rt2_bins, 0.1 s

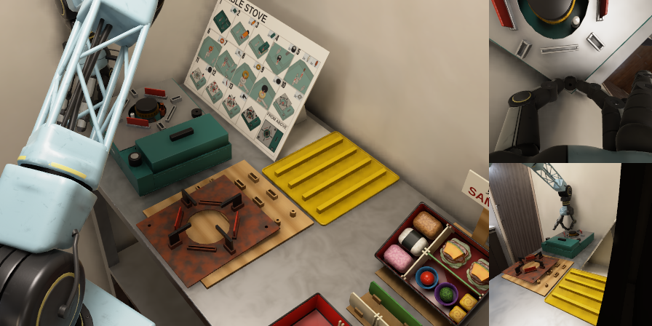R 659 516 95, -1 0 -100, -97 -22 1, 20, tips 0 -23 175, 30 117 164, 0 20 177, -30 112 166. Camera -116 -457 969, 61 41 -68, 56 -83 1

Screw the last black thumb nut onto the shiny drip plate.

0 128 128 128 128 128 93 246 128 129 128 128 127 129 128 127 128 128 125 130
